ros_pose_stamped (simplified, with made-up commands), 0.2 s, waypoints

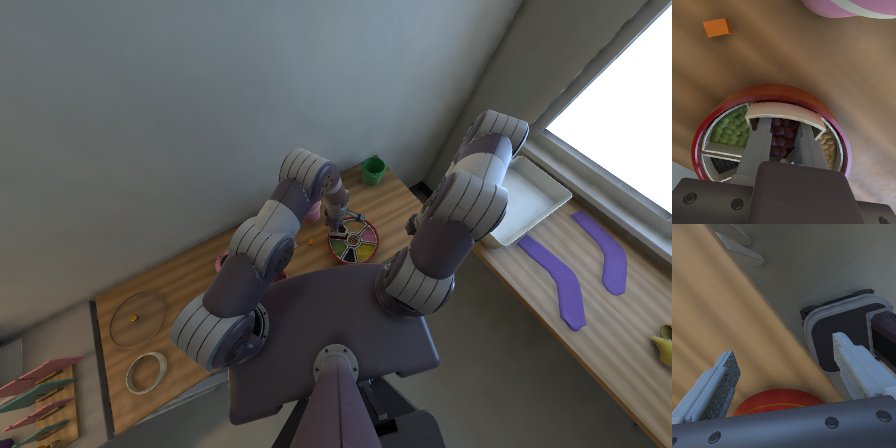R 262 -381 99, 0 0 -100, -99 12 0, 94. L 386 -108 83, 0 0 -100, 73 -68 0, 27. Base. Camera 3 -17 908, 43 -10 -90, -23 -97 0
right_pose: {position: {x: 0.2618, y: -0.3812, z: 0.0993}, orientation: {x: -0.662, y: 0.750, z: 0.002, w: 0.001}}
right_gripper: {position: 0.0940}
left_pose: {position: {x: 0.3863, y: -0.1075, z: 0.0826}, orientation: {x: 0.916, y: 0.401, z: 0.003, w: 0.000}}
left_gripper: {position: 0.0270}
base: {forward: 0.0000, left: 0.0000, turn_left: 0.000}

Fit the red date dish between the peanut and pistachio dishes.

right_pose: {position: {x: 0.2619, y: -0.3811, z: 0.0993}, orientation: {x: -0.662, y: 0.750, z: 0.002, w: 0.001}}
left_pose: {position: {x: 0.3831, y: -0.1084, z: 0.0777}, orientation: {x: 0.916, y: 0.401, z: 0.000, w: 0.003}}
left_gripper: {position: 0.0320}
